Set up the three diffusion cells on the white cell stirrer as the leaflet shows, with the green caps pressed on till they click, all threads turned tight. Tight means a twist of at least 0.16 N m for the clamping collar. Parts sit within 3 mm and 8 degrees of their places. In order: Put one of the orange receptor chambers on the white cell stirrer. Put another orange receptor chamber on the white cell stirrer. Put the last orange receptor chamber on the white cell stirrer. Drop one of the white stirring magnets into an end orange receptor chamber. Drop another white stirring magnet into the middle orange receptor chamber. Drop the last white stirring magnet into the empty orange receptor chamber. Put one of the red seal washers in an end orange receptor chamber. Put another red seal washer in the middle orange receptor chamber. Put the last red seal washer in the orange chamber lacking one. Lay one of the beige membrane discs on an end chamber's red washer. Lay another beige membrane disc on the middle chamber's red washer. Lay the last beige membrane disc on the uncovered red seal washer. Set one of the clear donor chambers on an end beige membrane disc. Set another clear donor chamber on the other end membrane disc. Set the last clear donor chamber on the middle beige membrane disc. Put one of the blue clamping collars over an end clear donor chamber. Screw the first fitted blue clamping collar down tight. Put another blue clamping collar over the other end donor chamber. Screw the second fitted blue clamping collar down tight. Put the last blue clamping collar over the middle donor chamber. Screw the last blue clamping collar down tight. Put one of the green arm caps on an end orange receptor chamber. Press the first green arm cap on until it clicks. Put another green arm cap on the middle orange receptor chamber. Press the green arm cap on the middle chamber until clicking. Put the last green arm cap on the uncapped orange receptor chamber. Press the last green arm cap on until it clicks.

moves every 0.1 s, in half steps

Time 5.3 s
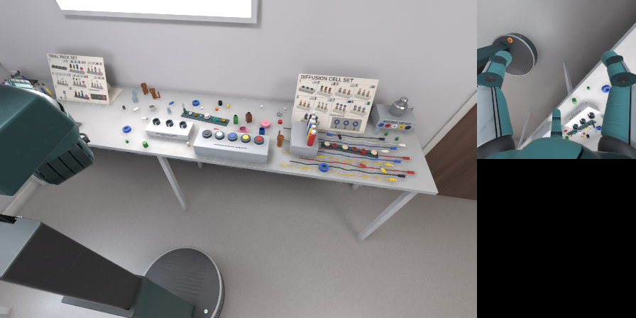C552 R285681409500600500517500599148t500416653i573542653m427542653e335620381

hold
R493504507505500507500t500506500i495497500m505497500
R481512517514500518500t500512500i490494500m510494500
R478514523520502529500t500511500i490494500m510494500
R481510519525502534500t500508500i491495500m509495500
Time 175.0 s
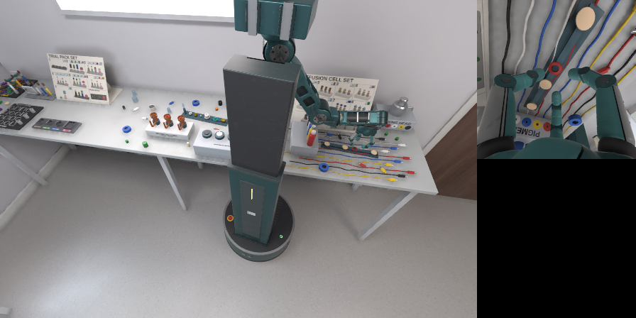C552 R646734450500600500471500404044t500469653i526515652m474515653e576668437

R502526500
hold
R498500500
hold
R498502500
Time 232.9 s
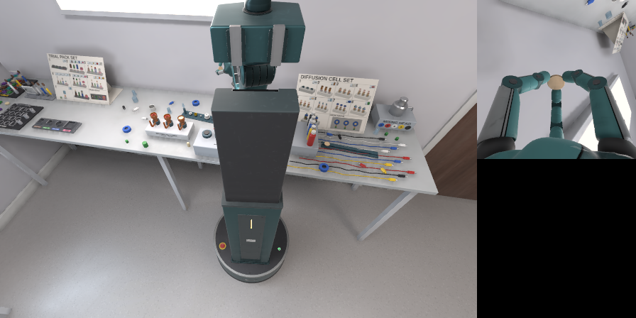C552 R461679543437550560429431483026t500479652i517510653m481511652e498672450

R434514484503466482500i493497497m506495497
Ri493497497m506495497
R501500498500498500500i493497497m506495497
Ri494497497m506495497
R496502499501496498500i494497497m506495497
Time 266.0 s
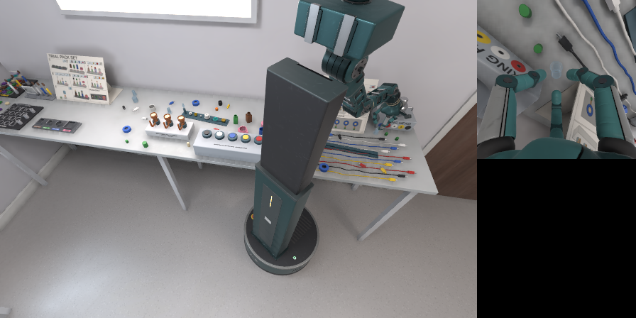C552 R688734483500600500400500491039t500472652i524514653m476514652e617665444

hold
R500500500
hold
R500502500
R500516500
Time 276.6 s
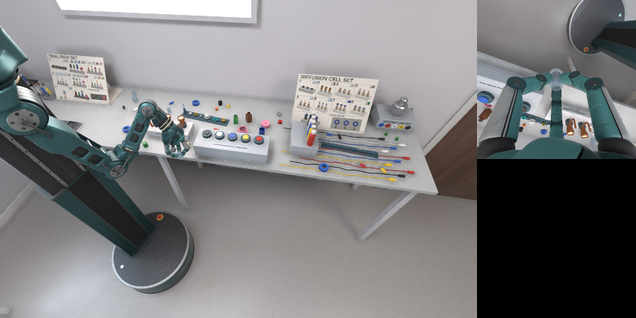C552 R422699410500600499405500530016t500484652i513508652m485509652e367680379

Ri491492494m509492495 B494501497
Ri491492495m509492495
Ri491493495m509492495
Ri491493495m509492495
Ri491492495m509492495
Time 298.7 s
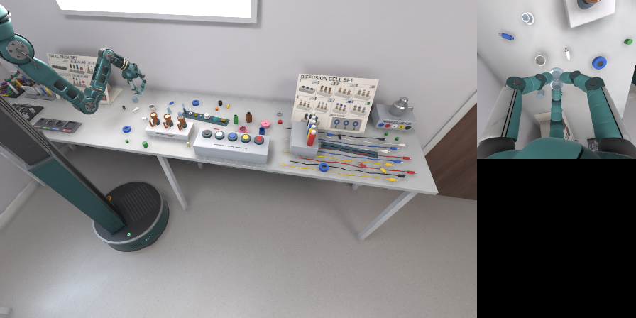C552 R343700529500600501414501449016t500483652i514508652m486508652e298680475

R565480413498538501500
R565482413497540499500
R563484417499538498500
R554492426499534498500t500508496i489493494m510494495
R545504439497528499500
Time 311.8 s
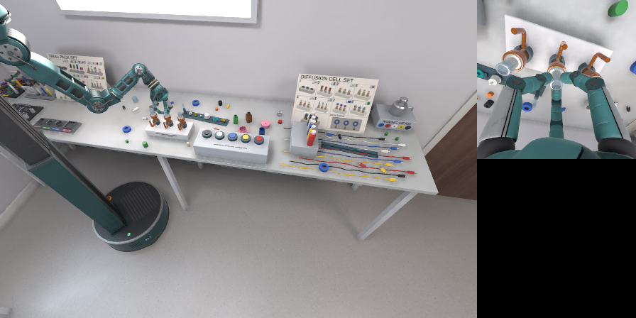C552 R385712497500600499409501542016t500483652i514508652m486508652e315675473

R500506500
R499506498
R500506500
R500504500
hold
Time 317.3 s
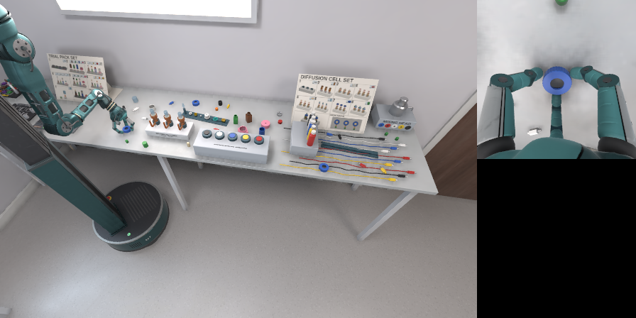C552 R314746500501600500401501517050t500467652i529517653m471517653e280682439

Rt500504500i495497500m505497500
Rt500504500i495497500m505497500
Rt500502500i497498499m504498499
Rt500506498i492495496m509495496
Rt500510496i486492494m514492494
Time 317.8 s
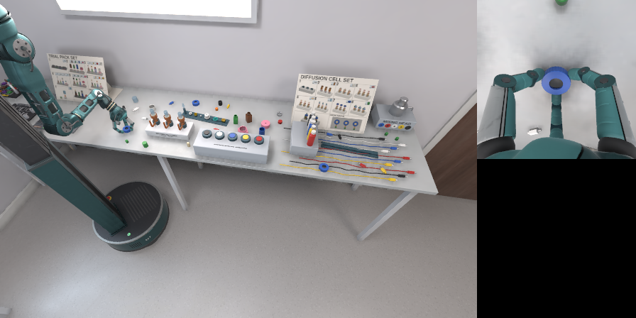C552 R314746500501600500401501517043t500470652i526515652m475515653e280682439

Rt500511496i486492494m514492494
hold
hold
R500474500
R500446500
R500422500
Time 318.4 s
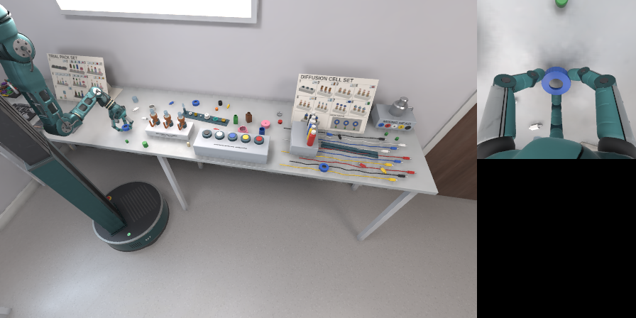C552 R314741500501600500401501517042t500470652i525515652m475515652e280682439

R500412500500498500500
R501412506500490500500
R504420514500480500500
R507436524498472501500
R508450533498466501500
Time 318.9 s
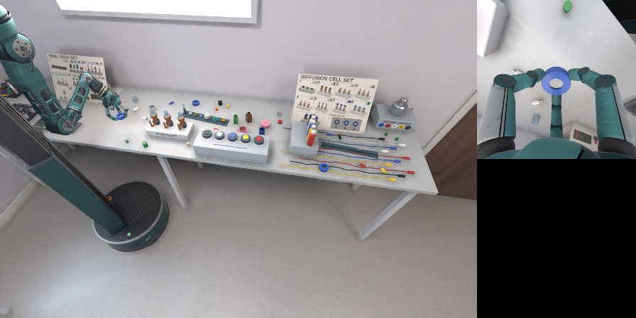C552 R314720502501600500400501505042t500470652i525515652m475515652e281683442

R510466541500464500500
R511476547500462500500
R513486553500462500500
R513492553501464502500
R512496556501464502500
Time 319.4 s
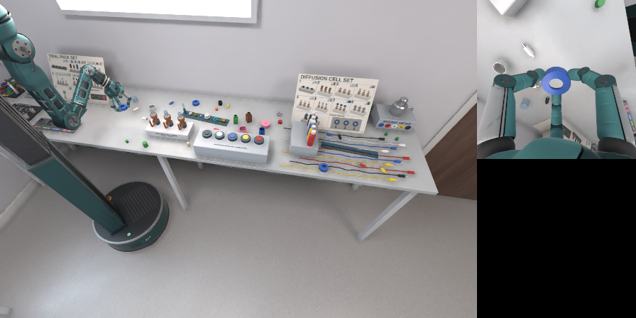C552 R317714514500600500404500472042t500470652i525515652m475515652e283684452

R512498556500464500500
R513496557502464499500
R514496555502464499500
R512496551500466500500
R510498545501470502500
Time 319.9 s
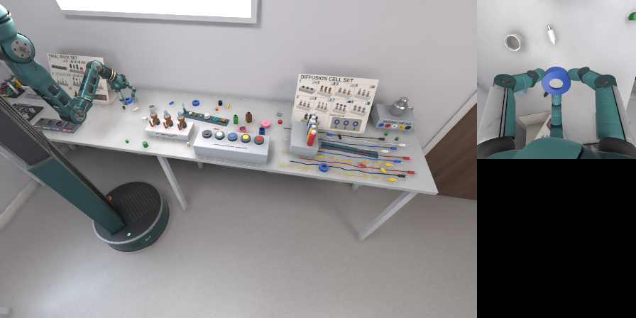C552 R320714528500600499418500443042t500470652i525515652m475515652e286683462

R509498539503476501500
R508498530502480499500
R504498519
hold
hold
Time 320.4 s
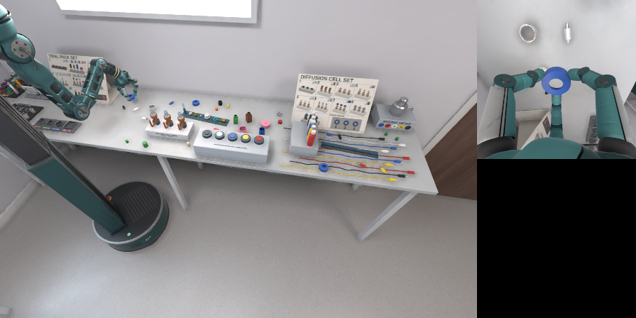C552 R322713535500600500427500432042t500470652i525515652m475515652e288682466

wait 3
R499500498
hold
hold
R500500500
Ri488492495m513491494
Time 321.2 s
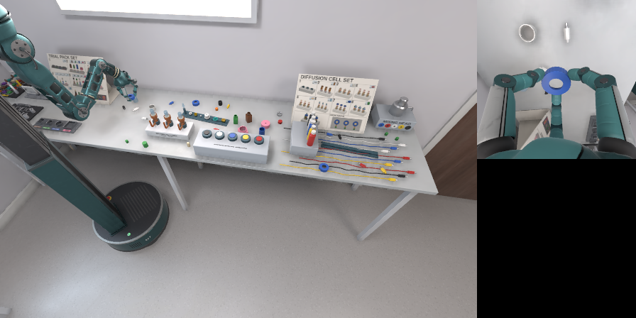C552 R322713535500600500427501432042t500470652i525515652m475515652e288683466

B499500499
B497500492
Ri488492495m513491494 B491500480
R501500497i488492495m513491494 B485500466
Ri488492495m513491494 B479501455
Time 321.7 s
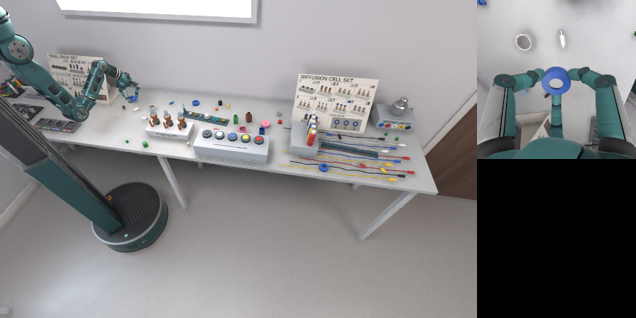C552 R326714530500600500422500437042t500470652i525515652m475514652e287683462

Ri488492495m513491494 B475501447
Ri488492495m513491494 B471501439
R499498498i488492495m513491494 B470501435
Ri488492495m513491494 B469501430
Ri488492495m513491494 B470501430
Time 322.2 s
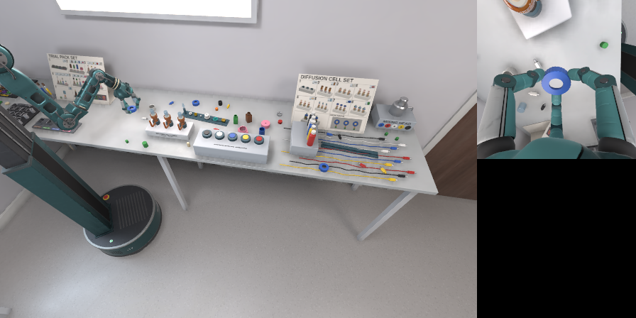C552 R333713504500600500409501457042t500470652i525515652m475514652e280683449

Ri488492495m513491494 B471501434
Ri488492495m513491494 B475501441
Ri488492495m513491494 B479500450
Ri488492495m513491494 B484500462
R502502504i488492495m513491494 B490500475
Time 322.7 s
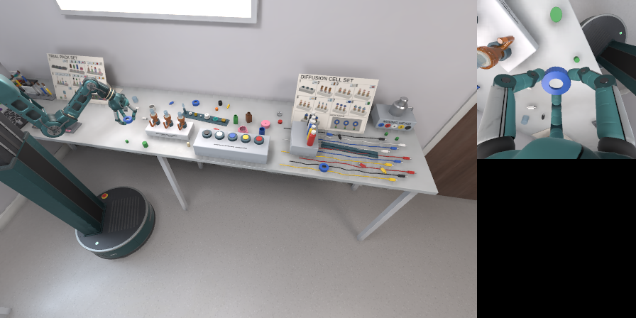C552 R334713482501600500403501477042t500470652i525515652m475514652e271683439

Ri488492495m512491494 B496500488
R503502504499498502500t500511496i488492495m512491494
Ri488492496m512491495
Ri488492496m512491495
Ri488492495m513491494
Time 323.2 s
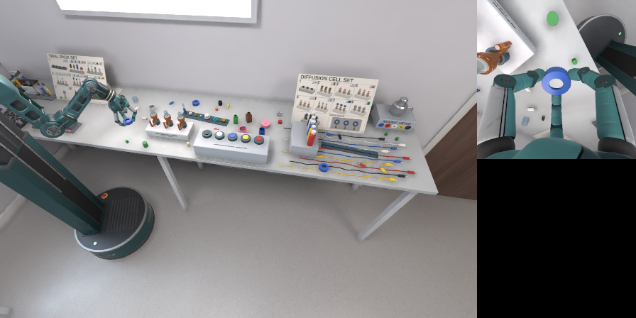C552 R334714481500600500403500477042t500470652i525515652m475514652e270683439

Ri488492495m513491495
Ri488492495m512491495
Ri488492495m512491495
Ri488492495m513491494
R500500500i488492495m513491494
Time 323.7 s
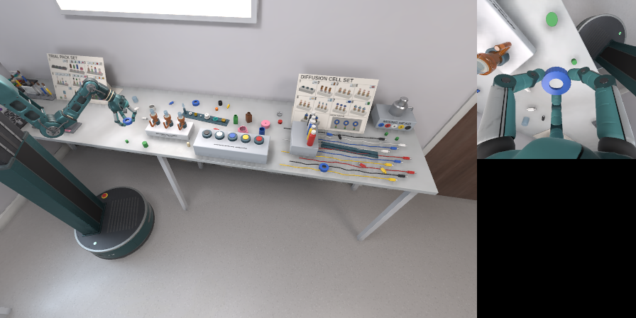C552 R334713481500600500402500478042t500470652i525515652m475515652e271683439

Ri488492495m513491495
R510492508i488492495m512491495
R530478521i488492495m512491495
R551464535i488492495m512491495
R564456545i488492495m512490495
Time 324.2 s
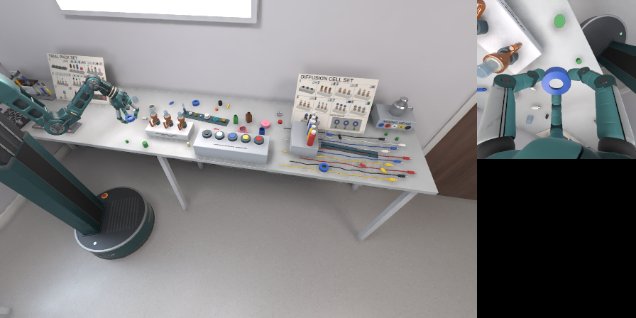C552 R340709484500600500402500478042t500470652i525515652m475515652e277681444

R572450551i488492495m512490495
R575444555i488492495m512490495
R572448551i488492495m512490495
R565460548i488492495m512490495
R552482538i488492495m512490495
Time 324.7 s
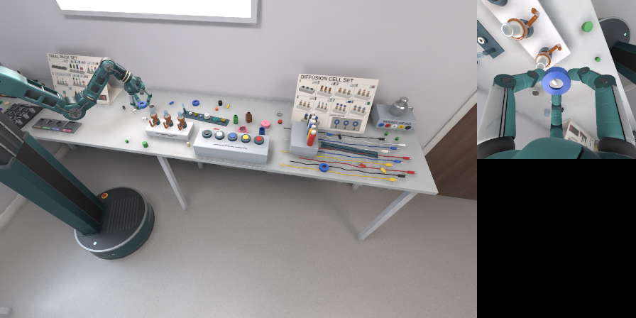C552 R358697497499600500402499478042t500470652i525515652m475515652e295671458

R536506527i488492495m512490495
R520518513i488492495m512490495
Ri488492495m512490495
Ri488492495m512490495
R498500499501500498500i488492495m512490495
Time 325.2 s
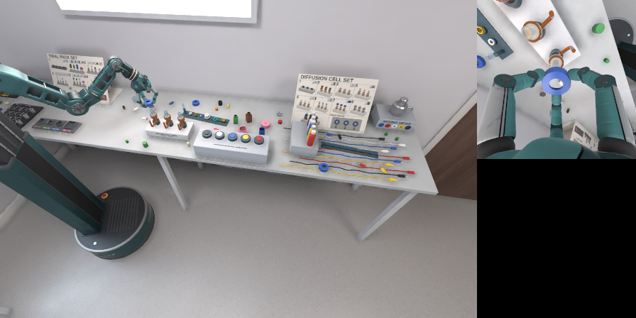C552 R363699501500600500402500478042t500470652i525515652m475515652e299668460

Ri488492495m512490495
Ri488492495m512490495
Ri488492495m512490495
Ri488492495m512490495
R502498501i488492495m512490495
Ri488492495m512490495
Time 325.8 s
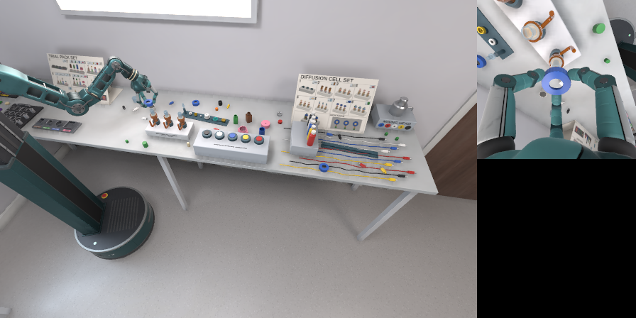C552 R363699501500600500402500478042t500470652i525515652m475515652e299668460

Ri488492495m512490495
Ri488492495m512490495
Ri488492495m512490495
R500502500500498500500i488492495m512490495
R500508500500492500500i488492495m512490495
R498516499500484500500i488492495m512490495
R499524497500476500500i488492495m512490495
R499530497500474500500i488492495m512490495
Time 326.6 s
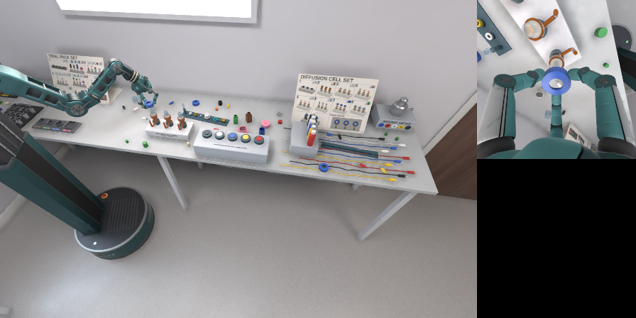C552 R363702501500600500405500468042t500470652i525515652m475515652e298669459

R501536498500480500500i488492495m512490495
R500540500500488500500i488492495m512490495
R500536500500494500500i488492495m512490495
R500530500i488492495m512490495
R500518500i488492495m512490495
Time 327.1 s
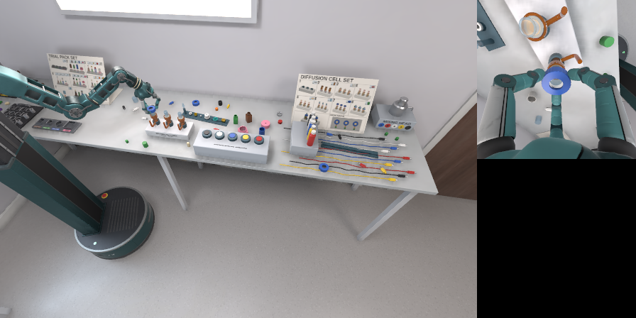C552 R363711501500600500409500458042t500470652i525515652m475515652e296671456

Ri488492495m512490495
Ri488492495m512490495
Ri488492495m512490495
Ri488492495m512490495
R500504500i488492495m512490495
R500508500i488492495m512490495
R498512499i488492495m512490495
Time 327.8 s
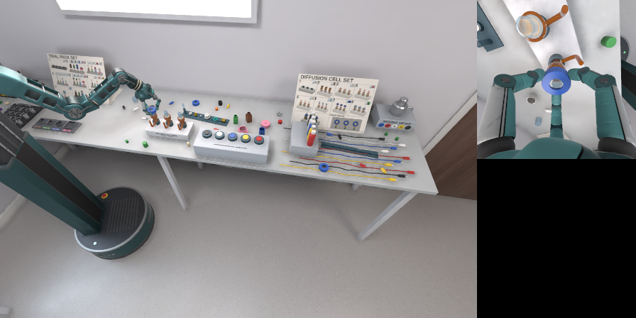C552 R363712501500600500409500458042t500470652i525515652m475515652e296671456

R498512499i488492495m512490495
R500512500i488492495m512490495
R502510501i488492495m512490495
R500510500i488492495m512490495
R500510500i488492495m512490495
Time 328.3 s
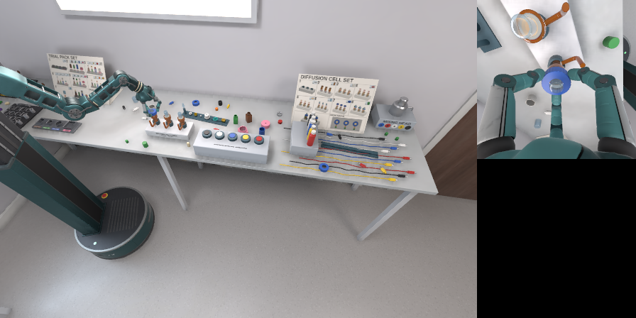C552 R363715501500600500409500458042t500470652i525515652m475515652e295672456

R500510500i488492495m512490495
R500510500i488492495m512490495
R500512500i488492495m512490495
R500510500i488492495m512490495
R500506500i488492495m512490495
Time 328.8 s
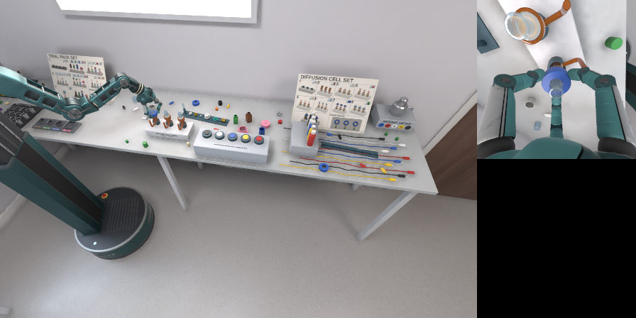C552 R363718501500600500409500458042t500470652i525515652m475515652e295672456

R500500500i488492495m512490495
Ri488492495m512490495
R500500500i488492495m512490495
Ri488492495m512490495
Ri488492495m512490495
Ri488492495m512490495
R500500500500502500500i488492495m512490495
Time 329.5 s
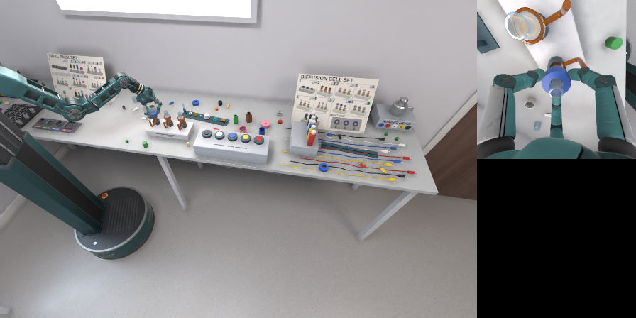C552 R363718501500600500409500458042t500470652i525515652m475515652e295672456

R498500499499514502500i489492495m511490495
R498500499499534502500t500510496i489492495m511490495
R497500501499568502500i489492495m511490495
R497500501500594500500i489492496m511491496
R499500502500608500500i489492496m510491496
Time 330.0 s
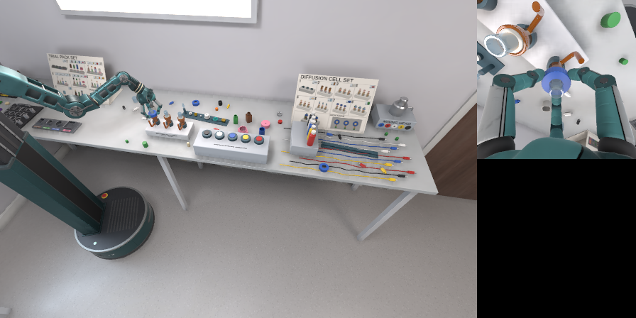C552 R363718501499600500400499500042t500470651i525515652m475515652e295670459

R499500502500612500500i490492496m510491496
R499500502497612501500i489492496m510491496
R501500503497610501500i489492496m510491496
R502500501499610502500i489492496m510491496
R500500500499608502500i489492495m510491495
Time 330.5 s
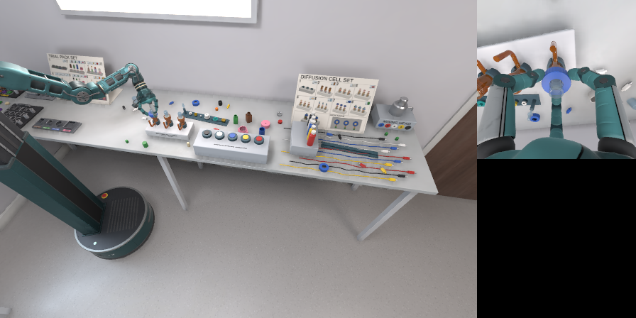C552 R363718501500600500445500583042t500470651i525515653m475515652e305658471

R500500500499598502500i489492495m510491495
R500500500500586500500i489492495m510491495
R500500500500568500500t500510497i489492496m510491496
R498500499499538502500i490492496m510491496
Ri490492496m510491496
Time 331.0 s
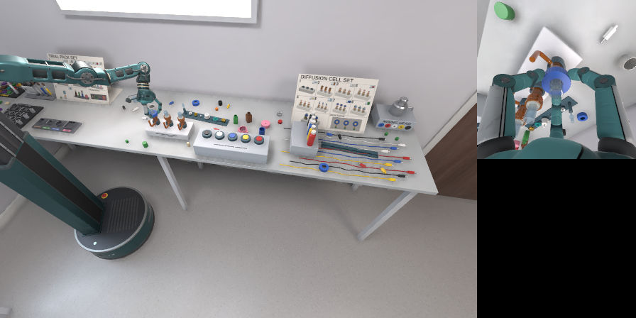C552 R364718501500600500508500600042t500470652i525515653m475515652e317640478

R498500499500502500500i489492496m510491496
Ri489492496m510491496
Ri489492496m510491496
Ri489492495m510491496
Ri489492495m510491496
Rt500508497i491493496m509492496
R498500499500498500500t500504499i496497499m504497499
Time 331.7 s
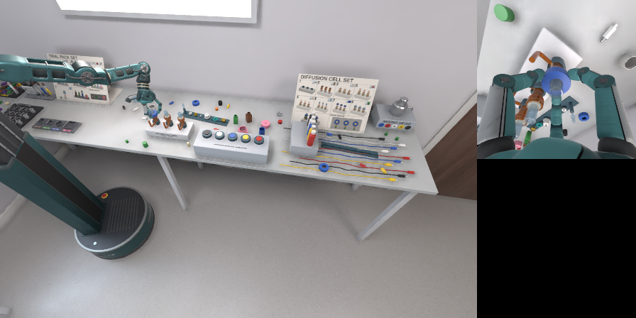C552 R364718501500600500509500600042t500470652i525515653m475515652e317640478

R498500499500496500500t500499500i501500500m499500500
R498500499502496501500t500499500
R498500499502496501500t500498500i501501500m499501500
R500500500500496500500t500498500i502501500m498501500
R500500500500492500500t500498500i502501500m498501500
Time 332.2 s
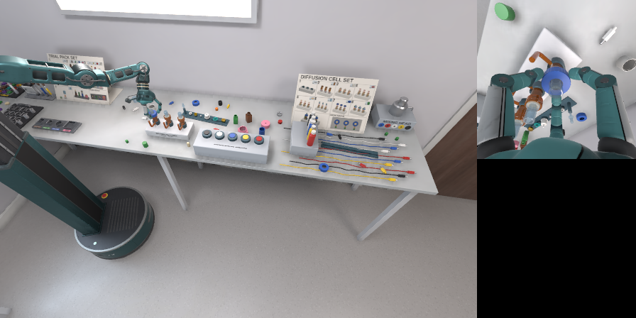C552 R363718501500600500505500600048t500467652i527516653m473516652e316643477

R502500501500464500500t500499500
R500502500500430500500t500501500
R498500499500404500500t500501500i502501500m499501500
R498498499500394500500t500499500
R498500499500392500500t500499500
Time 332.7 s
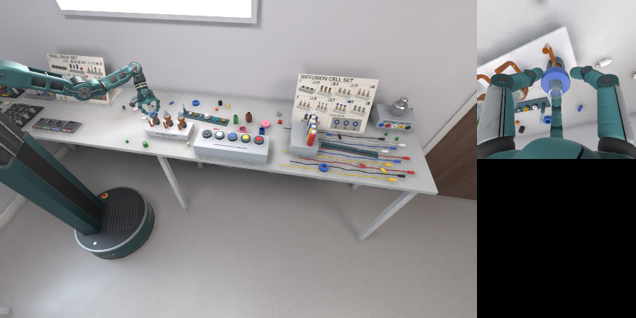C552 R363718501499600500446499584051t500467652i530517653m471517652e306658472

R498500499501392498500
R499500497501390498500
R501500498500390500500
R501500498500390500500
R500500500500392500500
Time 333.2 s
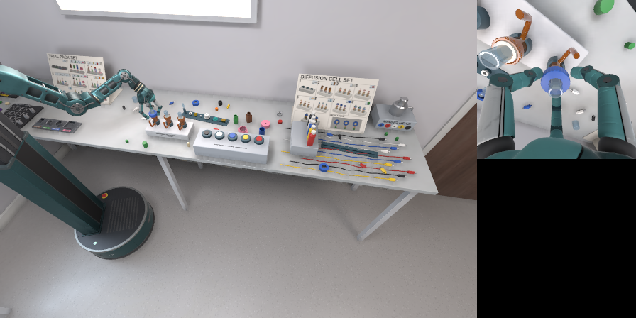C552 R363718501499600500400499503052t500466652i530518653m470517652e296670460

R501500498501420498500
R503500499501460498500
Ri500500499
R500500500
Rt500499501i499499500m501500500
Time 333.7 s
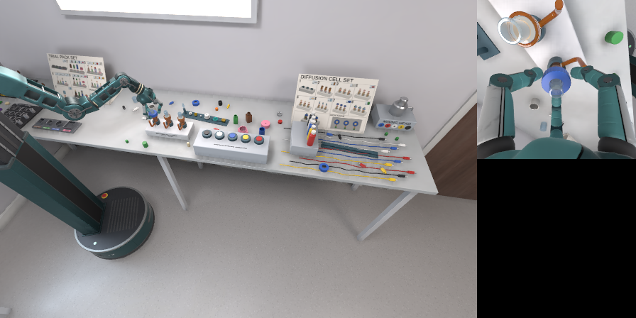C552 R363718501500600500406500466052t500466652i530517652m470517652e295672456

R498500499500502500500t500504501i496498500m504497500
R498500499500504500500
R500500500500532500500t500506500i495497500m504497500
R500500500499572502500t500501500i499500500m501499500
R499500502499600502500t500505498i495497498m505497498
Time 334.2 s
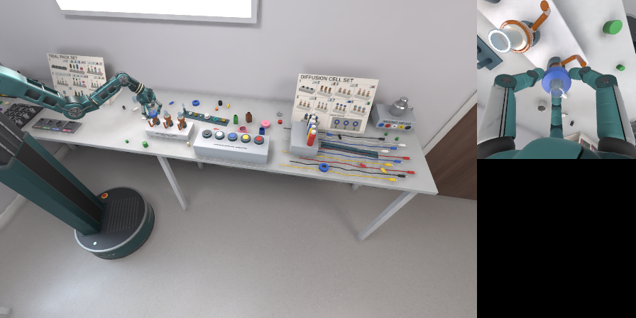C552 R363718501499600500401499490046t500469653i527516653m473515653e295671459

R499500502500610500500t500509497i490494496m510494496
R499500502498612499500t500512496i487492495m513493495
R500500500498612499500
R500500500500612500500
R500500500500610500500
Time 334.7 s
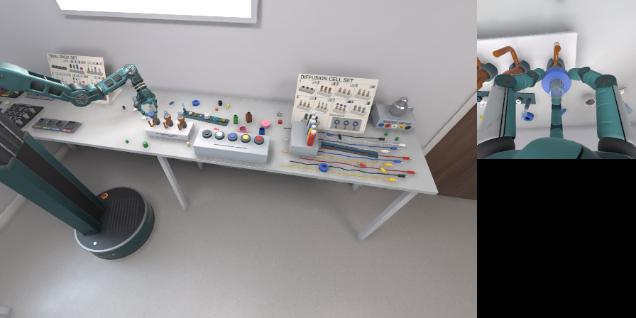C552 R363718501500600500437499577043t500470653i526515652m475515652e303660470

R500498500500604500500
R500498500497596501500
R500500500499582502500
R500498500500552500500
R499498497
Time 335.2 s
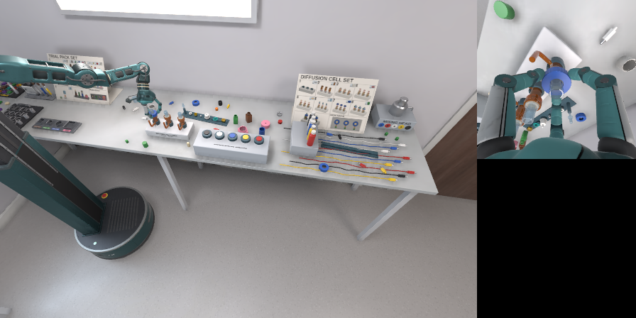C552 R363718501500600500507500600043t500470653i526515652m475515652e316642478

hold
hold
hold
hold
R498500499499498502500t500505498i494496498m506496498
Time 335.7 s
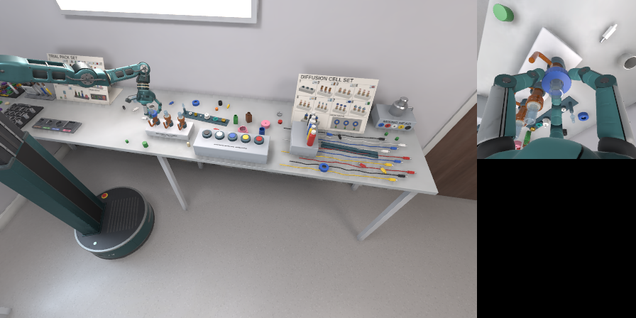C552 R363718501500600500509500600043t500470653i526515652m475515652e316642478

R498500499499496502500t500500501i499500500m500500501
R498498499500496500500t500499500i501500500m499500500
R498500499500496500500t500499500i501501500m499501500
R498500499500496500500t500498499i502501499m498501499
R500500500500488500500t500498500i502501500m498501500
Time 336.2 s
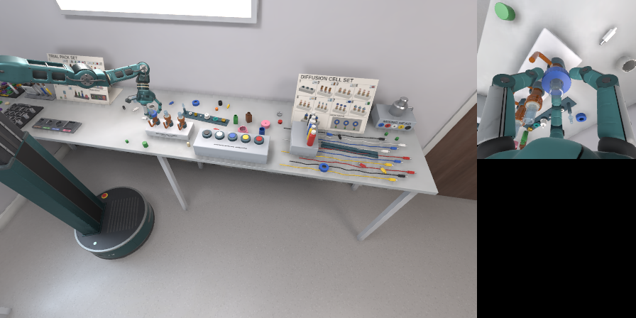C552 R363718501500600500505500600049t500467653i528516652m472516652e316643477

R500500500500458500500t500498500i502501500m498501500
R502500501500424500500
R498500499500402500500
R498500499501394498500
R498500499501390498500m499501500
